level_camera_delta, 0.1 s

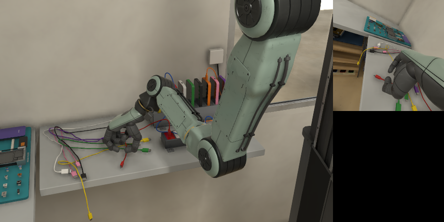R -153 726 1070, -2 99 -12, -98 0 22, 6, tips 22 39 128, 24 74 130, 8 52 90, -14 49 79. Camera 1612, 0 47 88, 100 1 0

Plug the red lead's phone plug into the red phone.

R501511499500503500499i500500500m500500500r500500500
